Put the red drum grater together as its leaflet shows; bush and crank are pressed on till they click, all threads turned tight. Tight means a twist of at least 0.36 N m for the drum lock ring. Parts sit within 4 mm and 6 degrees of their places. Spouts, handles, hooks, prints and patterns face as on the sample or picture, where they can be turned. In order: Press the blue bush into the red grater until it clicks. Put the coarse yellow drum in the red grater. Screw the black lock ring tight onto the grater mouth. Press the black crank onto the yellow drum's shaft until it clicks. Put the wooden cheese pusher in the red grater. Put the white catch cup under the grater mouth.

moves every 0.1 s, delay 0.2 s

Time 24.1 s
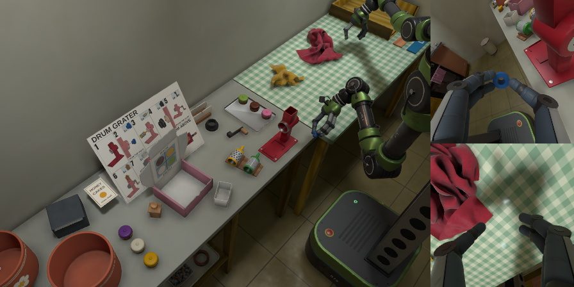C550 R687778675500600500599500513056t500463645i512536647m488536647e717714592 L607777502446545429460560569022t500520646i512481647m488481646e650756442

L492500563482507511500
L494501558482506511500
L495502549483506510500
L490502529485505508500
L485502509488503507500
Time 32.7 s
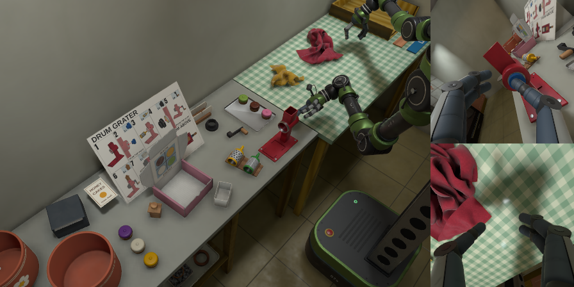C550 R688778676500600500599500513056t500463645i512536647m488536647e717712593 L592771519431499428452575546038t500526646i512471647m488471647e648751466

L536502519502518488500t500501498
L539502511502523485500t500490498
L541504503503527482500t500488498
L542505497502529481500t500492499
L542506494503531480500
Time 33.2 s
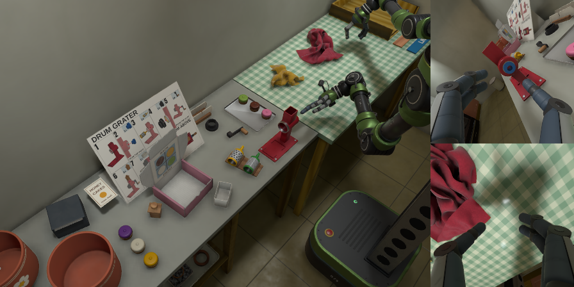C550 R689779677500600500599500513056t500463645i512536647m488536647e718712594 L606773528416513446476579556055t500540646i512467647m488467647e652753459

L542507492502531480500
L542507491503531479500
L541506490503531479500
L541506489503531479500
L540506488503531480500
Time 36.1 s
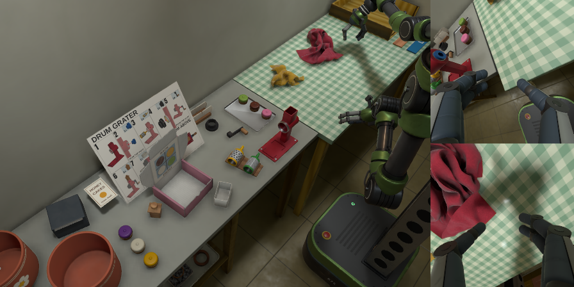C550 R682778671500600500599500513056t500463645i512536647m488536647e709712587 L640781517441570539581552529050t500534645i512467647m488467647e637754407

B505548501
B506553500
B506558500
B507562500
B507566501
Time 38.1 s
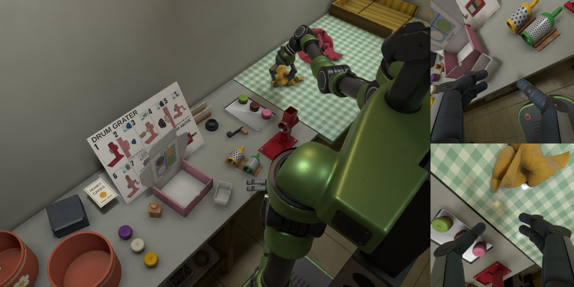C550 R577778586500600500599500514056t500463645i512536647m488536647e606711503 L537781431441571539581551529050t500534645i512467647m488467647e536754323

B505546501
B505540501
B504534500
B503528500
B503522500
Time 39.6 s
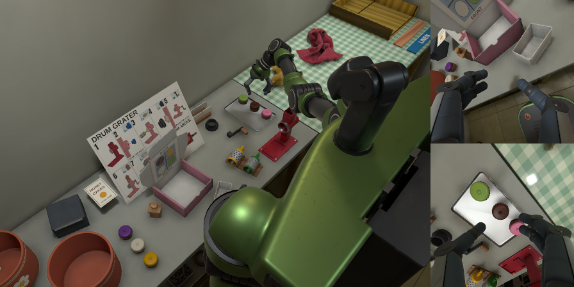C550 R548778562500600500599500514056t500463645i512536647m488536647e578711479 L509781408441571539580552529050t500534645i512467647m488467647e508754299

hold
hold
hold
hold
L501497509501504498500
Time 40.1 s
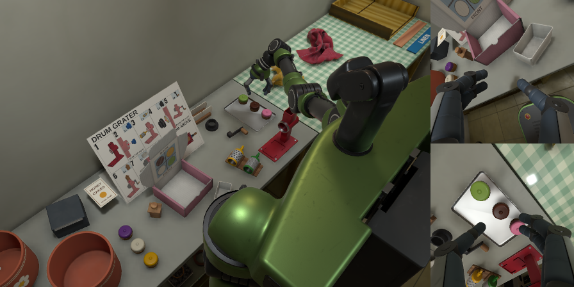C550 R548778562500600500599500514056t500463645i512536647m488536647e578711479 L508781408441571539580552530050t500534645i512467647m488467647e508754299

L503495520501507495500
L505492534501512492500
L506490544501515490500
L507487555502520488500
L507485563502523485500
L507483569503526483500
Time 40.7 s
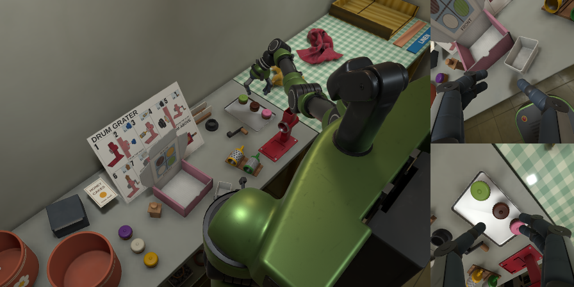C550 R548778562500600500599500514056t500463645i512536647m488536647e578711479 L510779420454575547588543518050t500534645i512467647m488467647e512756311

L507483573503527482500
L506484573503527482500
L506486571503527482500
L505492565503527483500
L505500556503525484500
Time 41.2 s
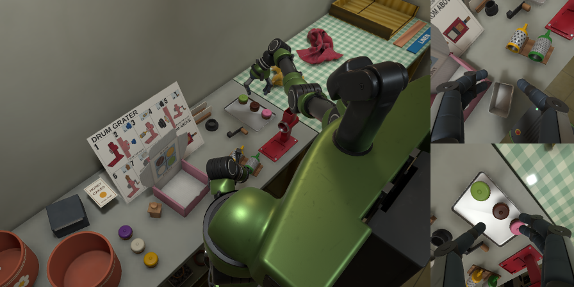C550 R548778562500600500599500514056t500463645i512536647m488536647e578712479 L514773448489580559597523487050t500534645i512467647m488467647e511755336

L503512540503521486500
L502522525502517488500
L501527511
L501524503501505496500
L501516499500502499500
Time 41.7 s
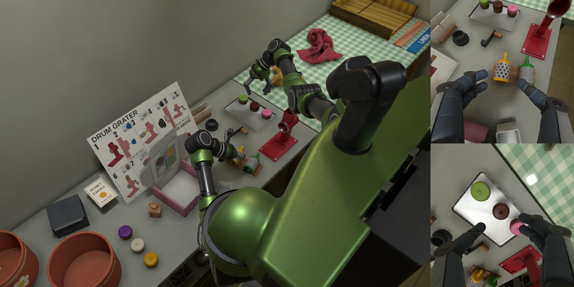C550 R548778562500600500599500514056t500463645i512536647m488536647e578712479 L516775470528575559589502455050t500534645i512467647m488467647e503746361

hold
hold
hold
hold
hold
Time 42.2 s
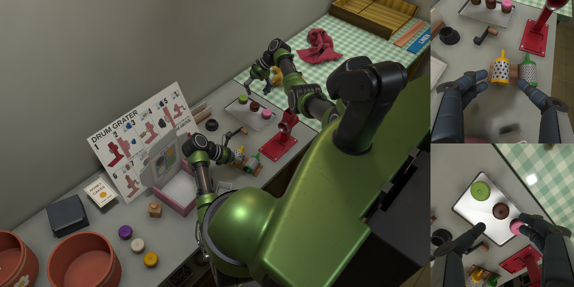C550 R548778562500600500599500514056t500463645i512536647m488536647e578712479 L517782472533574558587500450050t500534645i512467647m488467647e502745363

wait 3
L501507502
L502514505501501500500
L503523507
L504528508
L505530507
L505527507
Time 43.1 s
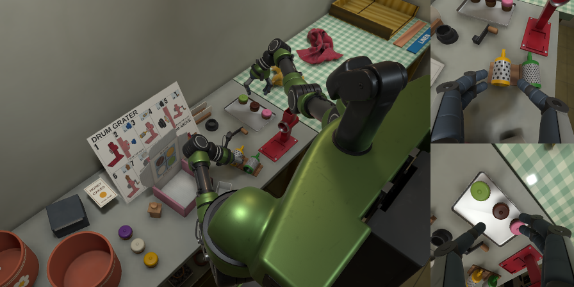C550 R548778562500600500599500514056t500463645i512536647m488536647e578712479 L517787474534574558586500450050t500534645i512467647m488467647e502744366

L504521505
L503516503
L502509501
hold
hold
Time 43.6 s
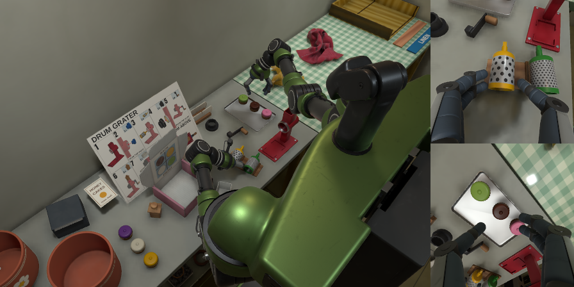C550 R548778562500600500599500514056t500463645i512536647m488536647e578712479 L519797477534574558586500450050t500534645i512467647m488467647e502742369

hold
Lt500496500i500505500m500504500
Lt500495500m500505500
Lt500495500i500506500m500505500
Lt500495500i500506500m500505500
Lt500500499i500501500m500505500
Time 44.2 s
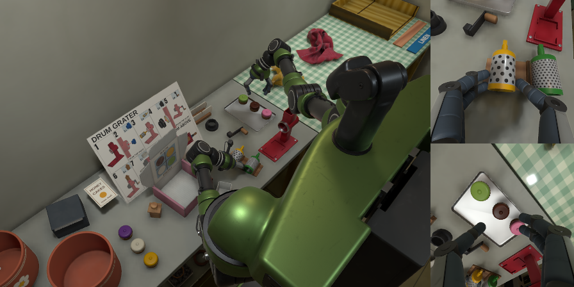C550 R548778562500600500599500514056t500463645i512536647m488536647e578712479 L519798477534574558586500450042t500530646i512471647m488471647e502742369

Lt500488497i500509497m500508498
Lt500476492i500518494m500517495
Lt500467487i500525491m500524492
Lt500469487
Lt500469487i500526491m500525491
hold
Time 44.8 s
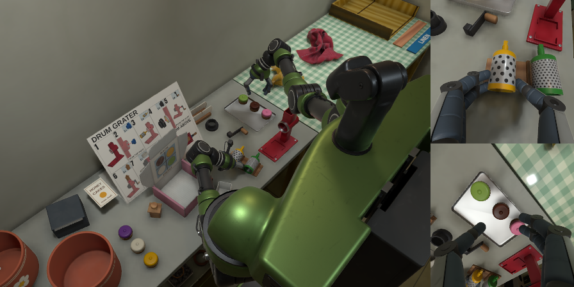C550 R548778562500600500599500514056t500463645i512536647m488536647e578712479 L519798477534574558586500450038t500527644i512473647m488473646e502742369

Lt500470488
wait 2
L500490499
L500479499500500501500
L501470499503501503500
L503467498505502506500
L507469497510503511500
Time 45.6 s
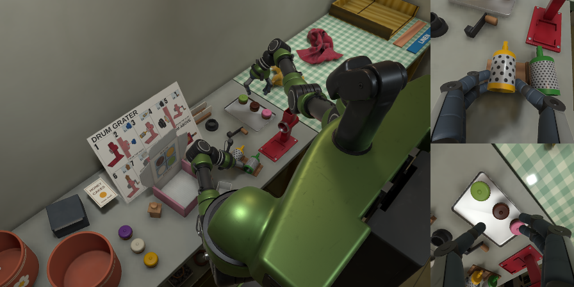C550 R548778562500600500599500514056t500463645i512536647m488536647e578712479 L519794477534574558586500450037t500527644i512473647m488473646e503742368

L512473497513503515500
L518479497517504520500
L523483497519505523500
L527487496522505525500
L530489495523505526500
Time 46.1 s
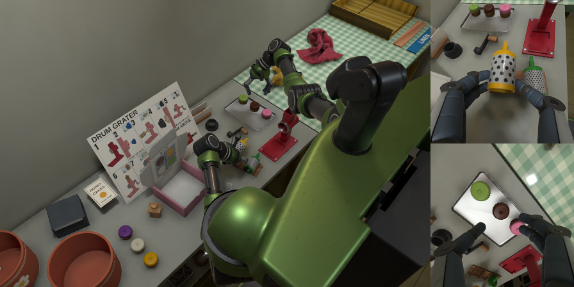C550 R548778562500600500599500514056t500463645i512536647m488536647e578712479 L523783477522569569581526448037t500527644i512473647m488473646e508747360

L532491495524506527500
L532493496524506528500
L532494497523506528500
L531495499522506526500
L530495503520505524500
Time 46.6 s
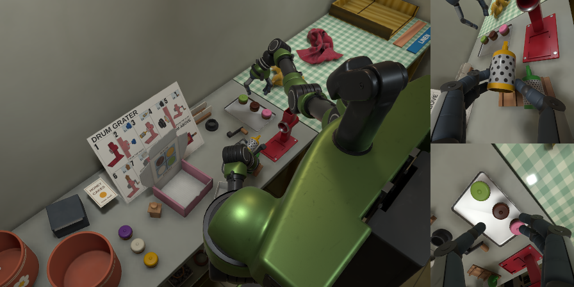C550 R548778562500600500599500514056t500463645i512536647m488536647e578712479 L536779476505548588557571459037t500527644i512473647m488473646e516752348

L528497507518505521500
L527498512514504517500
L525498516510503513500
L522498517506502508500
L517499515
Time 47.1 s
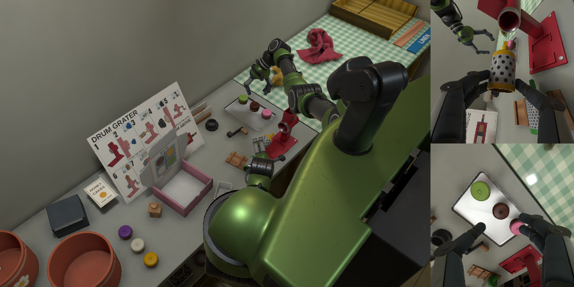C550 R548778562500600500599500514056t500463645i512536647m488536647e578712479 L548777480500524597528593477037t500527644i512473647m488473646e520752347

L511499509
hold
hold
hold
hold
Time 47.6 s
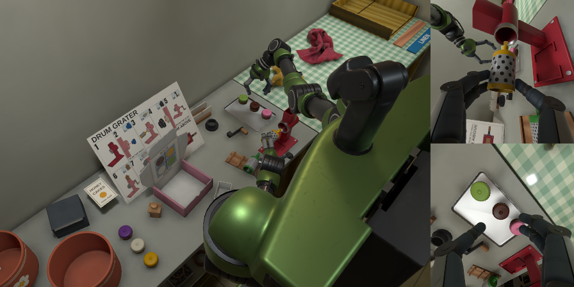C550 R548778562500600500599500514056t500463645i512536647m488536647e578712479 L553777485500520598523595480037t500527644i512473647m488473646e523751351

hold
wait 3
L505499503501500500500
L510499508502499500500
L516498514
L520498519
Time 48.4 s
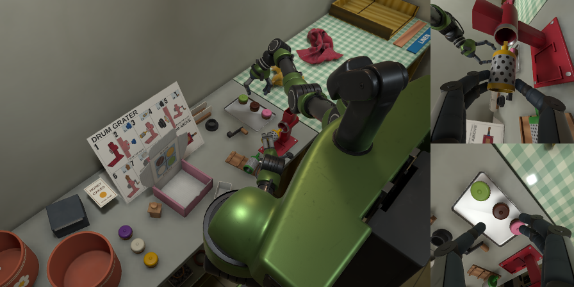C550 R548778562500600500599500514056t500463645i512536647m488536647e578712479 L555777486499519598523596481037t500527644i512473647m488473646e524750352

L523499521501500500500
L523499522
L521499520
L518498517
L514498513
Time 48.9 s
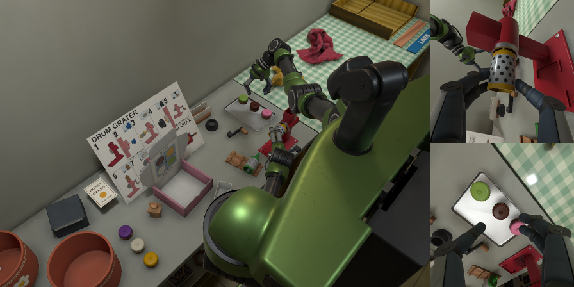C550 R548778562500600500599500514056t500463645i512536647m488536647e578712479 L564777495499518598523596483037t500527644i512473647m488473646e529745362

L511498509
hold
L503499501
hold
hold
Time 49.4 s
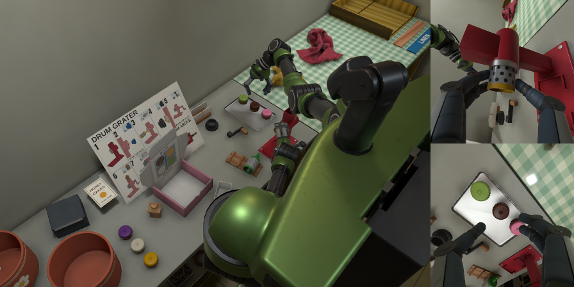C550 R548778562500600500599500514056t500463645i512536647m488536647e578712479 L568777500499518598523596483037t500527644i512473647m488473646e532741368

hold
Lt500485495i500514496m500514496
Lt500501500i500501500m500501500
Lt500501500i500499500m500499500
Lt500502500i500497500m500497500
Lt500502500i500496500m500496500
Lt500504500i500494500m500494500
Lt500505501i500496500
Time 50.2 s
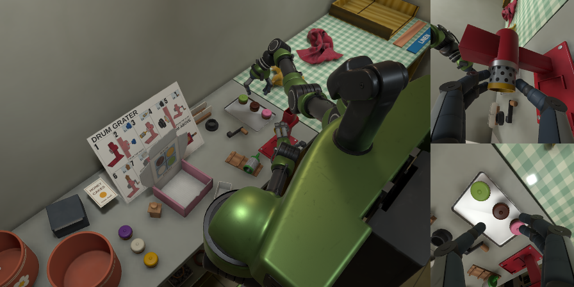C550 R548778562500600500599500514056t500463645i512536647m488536647e578712479 L568777500499518598523596483043t500531645i512471647m488471647e532741368

Lm500497500
Lt500501501
hold
L497499496
L492499491
L486500485
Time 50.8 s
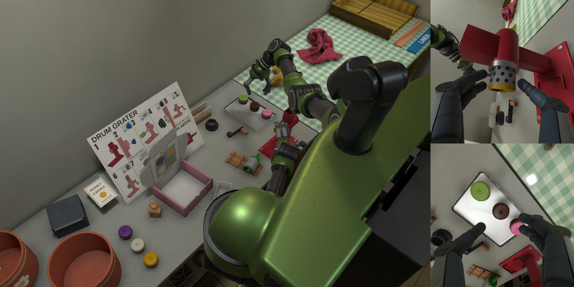C550 R548778562500600500599500514056t500463645i512536647m488536647e578712479 L568777500499518598523596483052t500535646i512466647m488466647e532741368

L482503480t500501500
L484510481
L490522487
L496530493
L500533497
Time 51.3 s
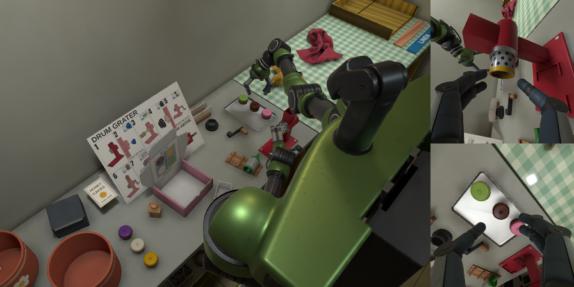C550 R548778562500600500599500514056t500463645i512536647m488536647e578712479 L562779493499518598523596482052t500535646i512466647m488466647e528746360

L502526499
L504515502
L505506503
hold
hold
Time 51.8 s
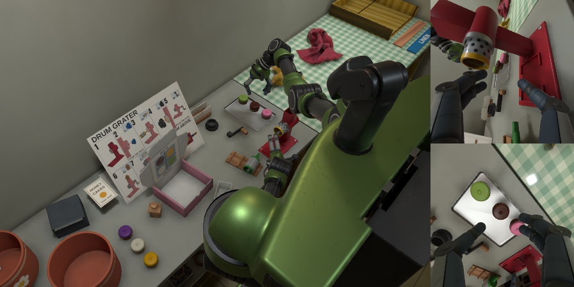C550 R548778562500600500599500514056t500463645i512536647m488536647e578712479 L562790493499518598523596483052t500535646i512466647m488466647e529745362

hold
hold
L503499502
L505499504
L507499506
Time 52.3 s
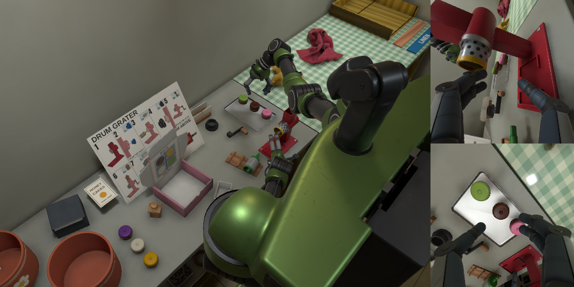C550 R548778562500600500599500514056t500463645i512536647m488536647e578712479 L563790494499518598523596483052t500535646i512466647m488466647e529744363

L506499505
hold
L502499500
hold
hold
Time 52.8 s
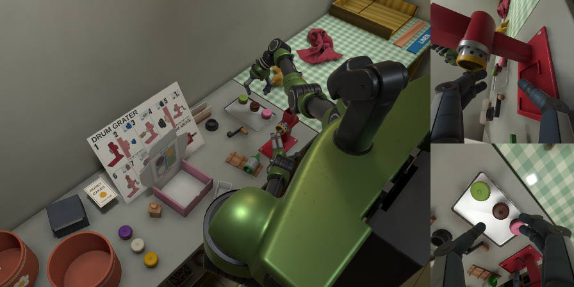C550 R548778562500600500599500514056t500463645i512536647m488536647e578712479 L565790496499518598523596483052t500535646i512466647m488466647e531742366

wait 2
L502499501
L504499503
L506499505
L506499505
L506499504
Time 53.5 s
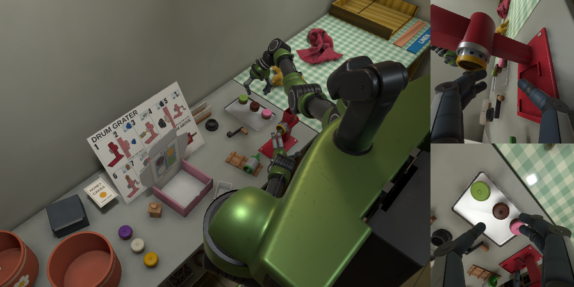C550 R548778562500600500599500514056t500463645i512536647m488536647e578712479 L566790497499518598523596483052t500535646i512466647m488466647e532742367

L505499503
hold
L501499500
hold
hold
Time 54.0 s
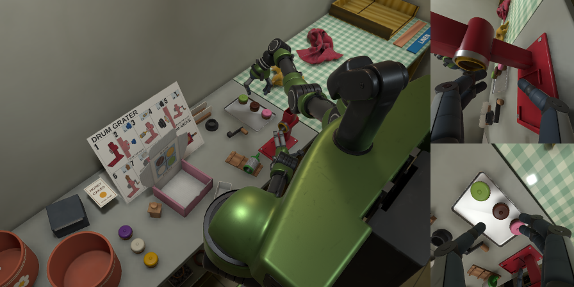C550 R548778562500600500599500514056t500463645i512536647m488536647e578712479 L568790499499518598523596483053t500535646i512466647m488466647e533739370

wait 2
R492499494 L492499491
R482499489 L484498482t500496500i500504500m500504500
R470499483 L475496469500501499500t500495500i500505500m500505500
R462498478 L471491459501502498500t500495500i500505500m500505500
R454499473499500500500 L468487447501503497500t500499500i500501500m500501500
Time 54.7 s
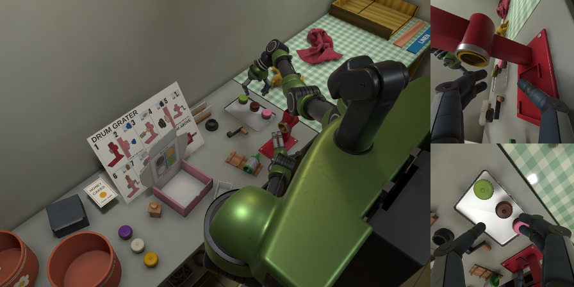C550 R543778560500600500599500514056t500463645i512536647m488536647e575715477 L564790495499518598523596482048t500533646i512468647m488469647e530744364

R447499470 L466484439501504497500t500492498i500506499m500506499
R442499466 L465484433500504497500t500497500i500503500m500503500
R440499464500500500500 L462486430500504498500t500492498i500506499m500506499
R440499463 L460491430t500501500i500501500m500500501
R442500464 L457496430i500499500m500499500
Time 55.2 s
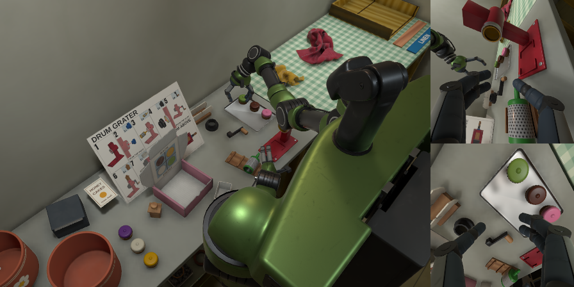C550 R524778549500600499599500514056t500463645i512536647m488536647e568721470 L552785473505519598526595481036t500527645i512473646m488474646e520754342

R448503466 L456501431t500503501
R455505470501500500500 L456505432501499501500t500502501m500499500
R465512476 L458508433501498502500
R475517483 L460509435501497502500
R486521490501501501500 L463510441501496502500
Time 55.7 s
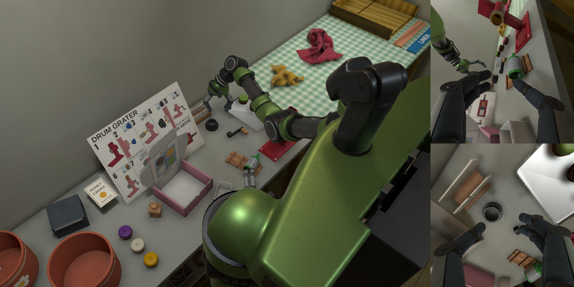C550 R500780534501600500599499514056t500463645i512536647m488536647e557728460 L532785440506519598525595481038t500528645i512473646m488473646e510755304

R494520495 L466510449501496502500
R499514498 L469510460500496502500
L472508469500496502500
R501501499500500500500 L481505481
hold
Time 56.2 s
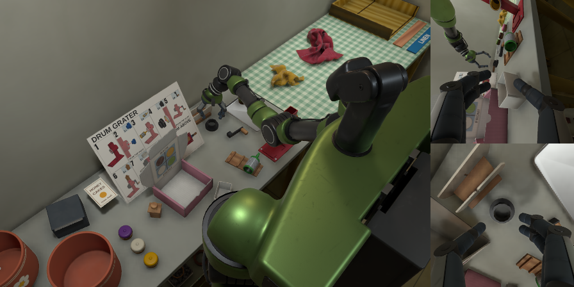C550 R496788531500600500599500514056t500463645i512536647m488536647e556728458 L517789420500518598524595482038t500528646i512473646m488473647e512749283

hold
hold
hold
R500499499
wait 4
R501499500 L501500500
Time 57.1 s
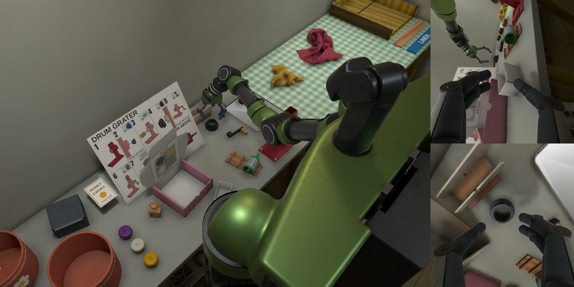C550 R496788531500600500599500513056t500463645i512536647m488536647e556728458 L515790417499518598523596482038t500528646i512473646m488473647e514748280

hold
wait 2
R500507500
R500515502
R500523501
R500525501t500503500i500497500m500497500
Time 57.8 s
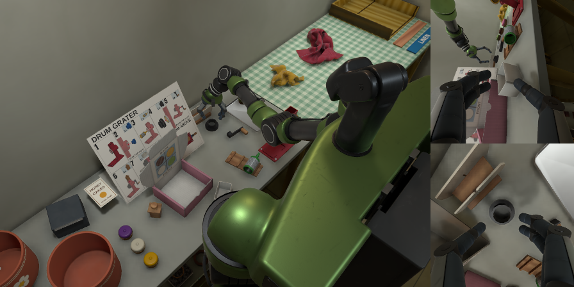C550 R496790532500600500599500513056t500463645i512536647m488536647e556728459 L515790418499518598523596482038t500528646i512473646m488473647e514748281

R500522499t500506499i500496499m500496499
R501517499t500502500i500498500m500498500
R501510499t500507499i500494500m500494500
Rt500499501i500500501m500500501
hold
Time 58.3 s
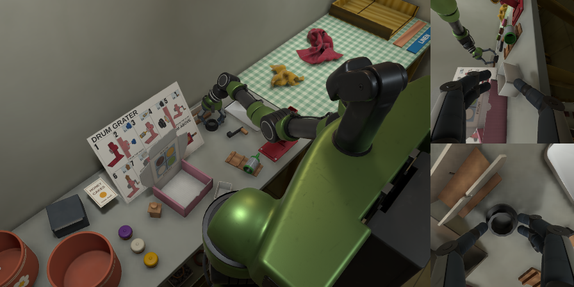C550 R496799532500600500599500514049t500467645i512533646m488533646e555726461 L515790418499518598523596482038t500528646i512473646m488473647e514748281

Ri500502500m500502500
Rt500498500
hold
Rt500506500i500495500m500495500
Rt500505500
Rt500505500i500495500m500495500
Rt500501500i500499500m500499500
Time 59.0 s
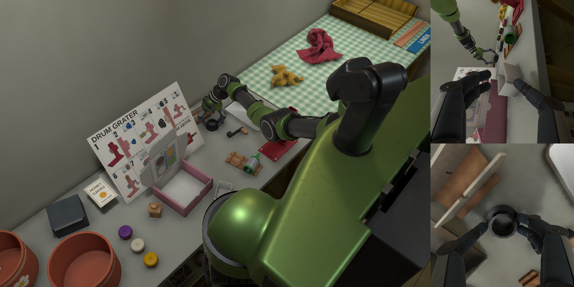C550 R496799532500600500599500513046t500468646i512531647m488531647e555726461 L515790418499518598523596482038t500528646i512473646m488473647e514748281

Rt500513496i500491498m500491498
Rt500525491i500482495m500482495
Rt500533486i500475492m500475492
Rt500530487i500475491
Ri500473491m500474491
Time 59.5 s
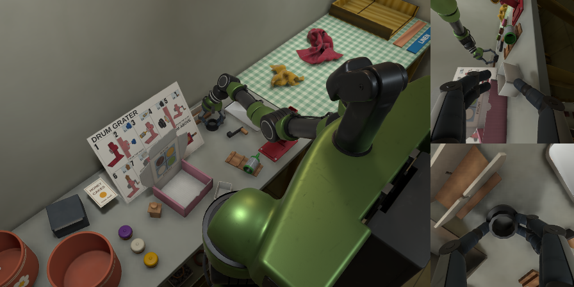C550 R496799532500600500599500513039t500473644i512529647m488529647e555726461 L515790418499518598523596482038t500528646i512473646m488473647e514748281

Rt500529488
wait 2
R500488499
R502478499500499498500
R508470501501495493500
R518470502501491487500
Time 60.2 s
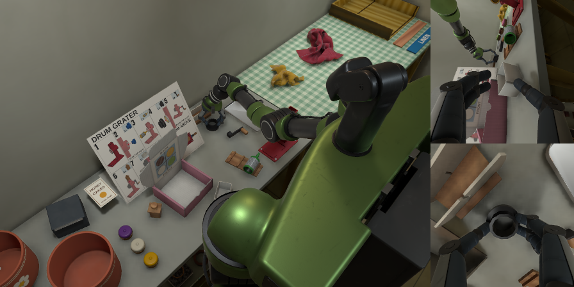C550 R496798532500600500599500514039t500473644i512529646m488529646e555726460 L515790418499518598523596482038t500528646i512473646m488473647e514748281

R532474505502488482500
R544481507502486478500
R551486509502485476500
R552489509502484475500
R548492508502486478500
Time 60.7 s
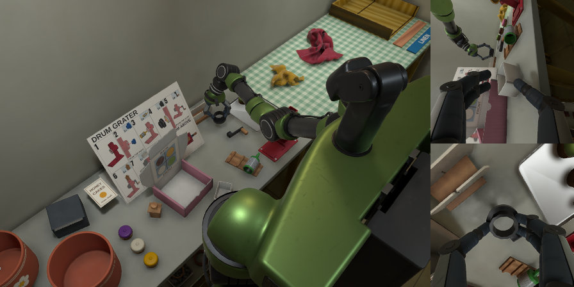C550 R508787535522598505594478528039t500473644i512529646m488529646e554724462 L515790418499518598523596482038t500528646i512473646m488473647e514748281

R540494506502488481500
R526496503501493488500
hold
R504498499
R501499499500500499500t500528489m500473491
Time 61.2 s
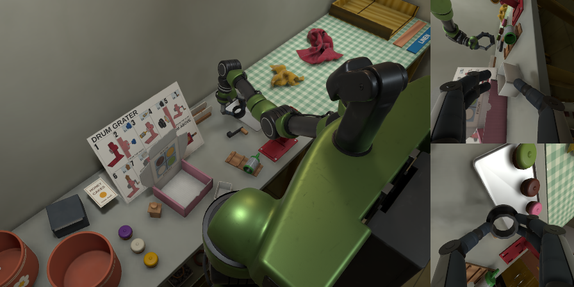C550 R525785538545588513578454542039t500473644i512529646m488529646e555724462 L515790418499518598523596482038t500528646i512473646m488473647e514748281

hold
R500499499
hold
R500496499 L500497499
R500491499e500492501 L500492499e501493501
R500483499e500483501 L500483499e501484501
